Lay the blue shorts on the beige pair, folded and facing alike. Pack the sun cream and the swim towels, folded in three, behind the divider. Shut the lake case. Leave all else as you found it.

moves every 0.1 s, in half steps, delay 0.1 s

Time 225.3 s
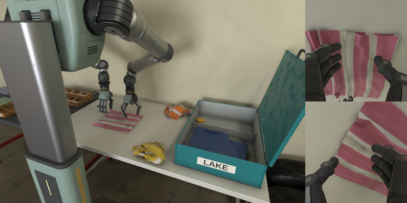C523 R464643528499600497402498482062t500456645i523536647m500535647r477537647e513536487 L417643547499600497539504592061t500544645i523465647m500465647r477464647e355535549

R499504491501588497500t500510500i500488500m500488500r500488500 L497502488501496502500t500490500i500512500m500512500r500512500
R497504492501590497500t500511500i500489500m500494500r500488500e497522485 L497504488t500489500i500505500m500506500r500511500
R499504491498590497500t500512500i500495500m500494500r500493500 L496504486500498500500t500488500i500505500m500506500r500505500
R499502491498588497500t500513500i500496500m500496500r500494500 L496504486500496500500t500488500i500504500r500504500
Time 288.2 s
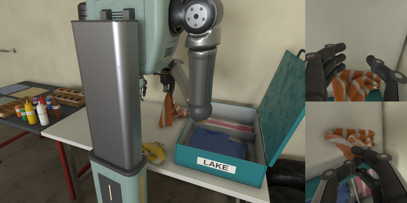C523 R523599516513591540550459576000t500501642i523500644m500517647r477494644e545581417 L479621550507599513550486586039t500529645i523472646m500472647r477471646e416505552

R527540516495518518500 L500502452
R529538517495516515500 L505502454500498500500
R529532515495516512500 L508502458498494501500
R526524512496516511500 L511502464497486500500
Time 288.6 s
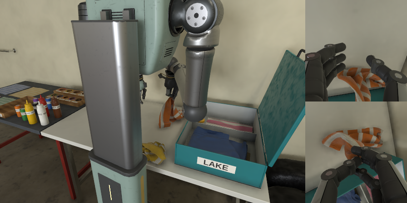C523 R528608520506593535564469570000t500501642i523500644m500517647r477494644e539582416 L479622540506599513549486586039t500529645i523472646m500472647r477471646e418507552

R522520510497514508500 L512500471497478500500
R518514508497512505500 L510500475497472500500
R518510505497510505500 L513500478494468500500
R517512507497510505500 L514498480494468500500
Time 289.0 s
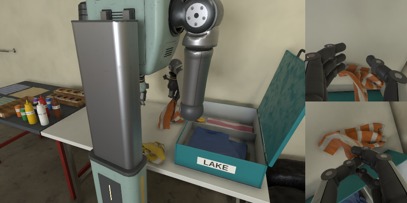C523 R533612523504595532573476564000t500501642i523500644m500517647r477494644e536581419 L481623534504599511533488594039t500529645i523472646m500472647r477471646e422510553

R517512507497512505500 L515498481497468500500e525504505
R518510505497512505500 L514500480497468500500e528506502
R519510507497510505500 L514500480494468500500
R518510508495510504500 L514500480494470500500
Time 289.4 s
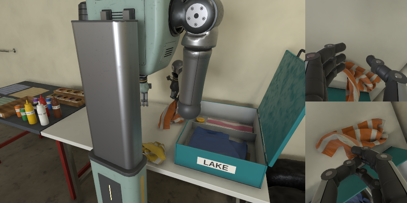C523 R537615525502596529579481558000t500501642i523500644m500517647r477494644e535581421 L485623530502600509508491599039t500529645i523472646m500472647r477471646e427511553

R519510507495512504500 L514500480496470501500
R518512505497512505500 L515500481497468500500
R518512505497510505500 L515500481496468498500
R517510507497510505500 L514500480494468500500
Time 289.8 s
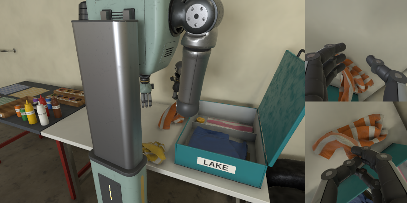C523 R541618527501597525585486552000t500501642i523500644m500517647r477494644e534580424 L488623527501600506484494599039t500529645i523472646m500472647r477471646e431514553

R517510507498512504500 L513498481496470501500
R517510507498512504500 L513498481497470500500
R518510505495510504500 L514500480496470498500
R515508505495508504500 L511500482496474501500
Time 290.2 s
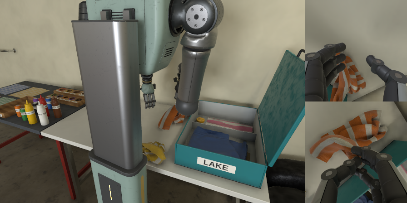C523 R545621529499597523589491544000t500501642i523500644m500517647r477494644e534580427 L491623523500600502461498592039t500529645i523472646m500472647r477471646e434517552

R512508505498508504500 L509500486497478500500e513502499
R511506504500506503500 L509500489497482500500
R507502499498504501500 L506498492
L502498496500498500500
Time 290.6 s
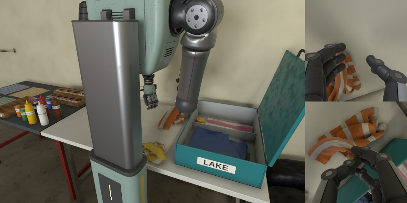C523 R548622530498598521591494540000t500501642i523500644m500517647r477494644e534579430 L493624520500600500448500585039t500529645i523472646m500472647r477471646e436518552

L500498497
hold
L502500496500498500500t500498499i500501500m500503499r500501500
L513506491500492500500t500499499i500499500m500501499r500500501
L525512483500482500500t500495499i500501500m500503499r500502500
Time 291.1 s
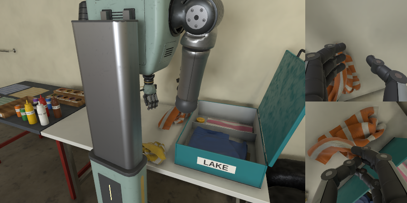C523 R548622530498598521592494540000t500501642i523500644m500517647r477494644e534579430 L493624520500600500447500585039t500529645i523472646m500472647r477472646e437518552

L536518477500474500500t500499500m500501500r500501500
L543522476502470499500t500501500i500500501m500499500
L547524472502468499500t500496499i500502500m500502500r500504499
L547524472500468500500t500500501i500501500m500500501r500502500
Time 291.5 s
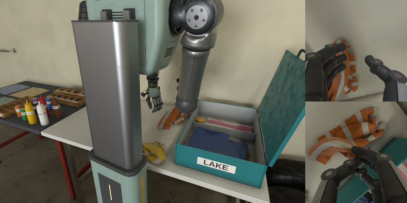C523 R548622530498598521592494540000t500501642i523500644m500517647r477494644e534579430 L500628517500600500432500574035t500527644i523472646m500474646r477473647e444523550

L546528473500468500500r500501500
L544532477499468498500t500496499i500504499m500502499r500502499
L541538483500472497500t500500501i500501500m500501500r500501500
L536544490500476497500t500501500i500502500e528528478
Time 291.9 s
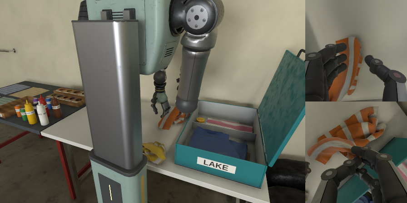C523 R548622530498598521592494540000t500501642i523500644m500517647r477494644e534579430 L510634511500600500416500555033t500526645i523474646m500475647r477475646e454531545

L536550492499476496500t500502501e526528478
L530550495499480496500t500501500
L519550497499488498500
L510550502
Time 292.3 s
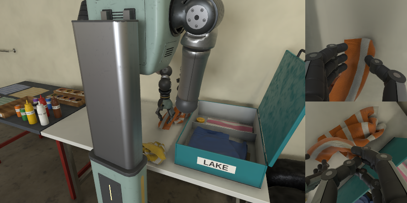C523 R548622530498598521592494540000t500501642i523500644m500517647r477494644e534579430 L518645510502600499408502539033t500526645i523476646m500475647r477475646e460537540

L504542502
L503532500
L500518500
hold
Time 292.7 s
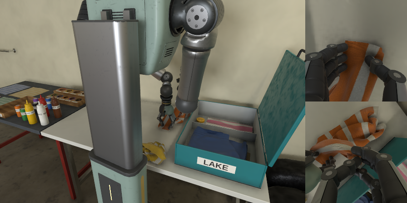C523 R548622530498598521592494540000t500501642i523500644m500517647r477494644e534579430 L520655510502600499407502538033t500526645i523476646m500475647r477475646e462542536

R499500498
hold
hold
hold
Lt500499501i500501500m500502500r500501500
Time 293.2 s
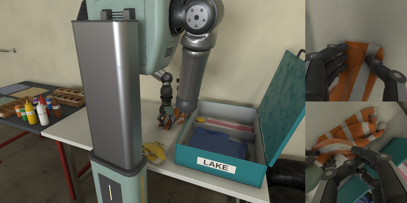C523 R548622530498598521592494540000t500501642i523500644m500517647r477494644e534579430 L520655511502600499407502538033t500526644i523476646m500475647r477475646e462542536

Lt500496500i500504500m500505500r500505500
hold
Lt500496500i500504500m500505500
Lt500496500i500504500m500505500r500504500
Li500504500m500505500r500504500
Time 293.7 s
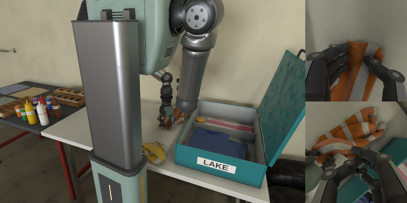C523 R548622530498598521592494540000t500501642i523500644m500517647r477494644e534579430 L520655511502600499407502538024t500523644i523480646m500481646r477480646e462542536

Lt500497500i500504500m500505500r500504500
Lt500497500i500504500m500504500r500504500
Li500504500m500504500r500504500
Lt500497501i500504501m500504501r500504501
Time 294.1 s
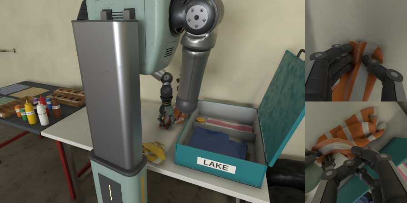C523 R548622530498598521592494540000t500501642i523500644m500517647r477494644e534579430 L520655511502600499407502538015t500519644i523484646m500486646r477485646e462542536

Lt500497501i500504500m500504500r500504500
Lt500497501i500504500m500504500r500504500
Lt500496500i500505500m500505500r500505500
Lt500496500
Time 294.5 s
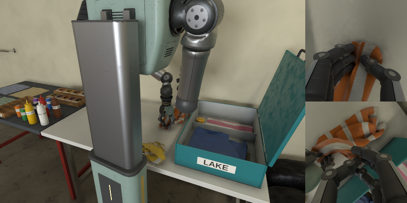C523 R548622530498598521592494540000t500501642i523500644m500517647r477494644e534579430 L520655511502600499407502538007t500516644i523489646m500491646r477489646e462542536

Lt500496500i500504500m500504500r500505500
L496504498i500504500m500505500r500505500
Lt500496500i500504500
Lt500496500i500504500m500505500r500504500
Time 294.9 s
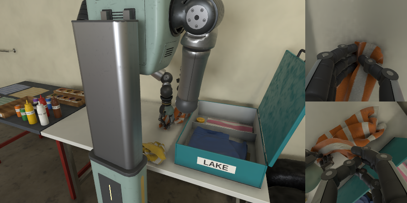C523 R548622530498598521592494540000t500501642i523500644m500517647r477494644e534579430 L520655511502600499407503538001t500513645i523494646m500495647r477495646e462542536

Lt500495500i500504500m500499500r500505500
Lt500499500i500502500m500501500r500502500
Lt500494497i500502499m500505498r500502499
Lt500489495i500504498m500508497r500504498
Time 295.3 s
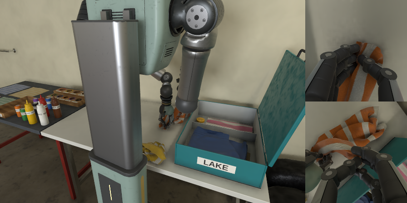C523 R548622530498598521592494540000t500501642i523500644m500517647r477494644e534579430 L520655511502600499407502538000t500512645i523498646m500494647r477498646e462542536

Lt500486493i500506497m500510496r500506497
Lt500486494
Li500503499
hold
Lm500510497r500501499
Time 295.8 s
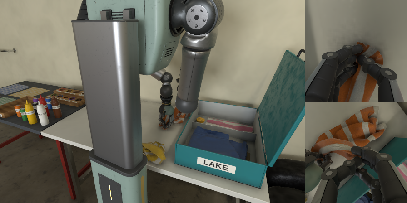C523 R548622530498598521592494540000t500501642i523500644m500517647r477494644e534579430 L520655511502600499407503538000t500511645i523503644m500494647r477503644e462542536

hold
hold
hold
L496504498
L496502498
hold
hold
L497500497
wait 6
R500494497 L494480502501506502500
R502490499 L491456505501514502500
R502486499 L488436511501518502500r500501500
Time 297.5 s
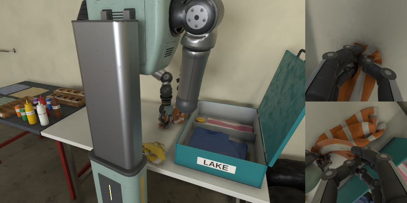C523 R548622530498598521592494540000t500501642i523500644m500517647r477494644e534579430 L519653511502600499408502539000t500509645i523503644m500493648r477503644e461542537

R500484497502498499500 L485428513503522503500e497450530
R500480497503494497500e505500496 L483432520507528502500
R502478499506490495500 L481440524508532501500m500512495
R501476502506488492500 L477448528511532501500
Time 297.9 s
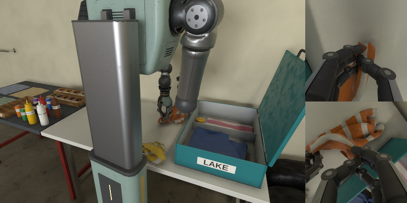C523 R548619530498598522591493541000t500501642i523500644m500517647r477494644e533579430 L517639514501600502416500555000t500509644i523503644m500493648r477504644e459532543

R500476503506486492500 L478450530510530499500
R501476502508488493500 L478450530510530499500
R500478500508488493500 L478450530510532499500
R501478502506488492500 L478450530510532499500
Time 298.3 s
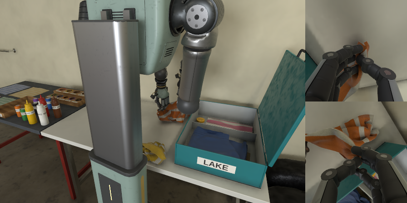C523 R548614531501596527586485549000t500501642i523500644m500517647r477494644e535579428 L512628521503600509432496573000t500509644i523503644m500493648r477504644e454522548

R501476502506488492500 L478448530511532498500
R501476502508488493500 L479450531510530499500
R500476503508488493500 L482452531511530501500
R501470504506488492500 L484450533513530499500e474456510
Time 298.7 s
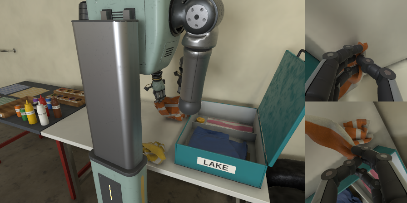C523 R549609532504595532580478556000t500501642i523500644m500517647r477494644e536580427 L507617529507599515451490587000t500509644i523503644m500493648r477504644e447513552

R502462509508486488500 L485446534516528500500e474454510
R501456510508488485500 L488446537520528501500e480458507
R501452513510488484500 L489446536521526503500e484460506
R502450514511488485500 L490446538521526503500e480464504
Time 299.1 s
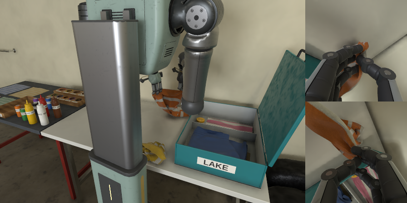C523 R549601534509592537572468562000t500502642i523500644m500517647r477494644e540579428 L504605537512596525471480594000t500509644i523503644m500492648r477504644e441504554

R502452511511488485500 L493448538520526501500e476462503
R501450513510488484500 L493446541520526501500e470462502
R499450514510488484500 L492446539520526501500
R502450514510488484500 L495446539523526502500
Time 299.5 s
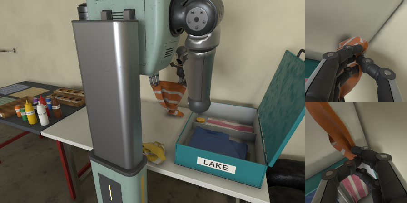C523 R549591538516588545561455565000t500502642i523500644m500517647r477494644e547578430 L502594546517592536491465593000t500509644i523503644m500492648r477504644e435495555

R502450514510488484500 L495446539523526502500
R503448516512490484500 L497442540523522502500
R503444519512492484500 L499438541525520502500
R506436522515492484500 L503432543528516502500
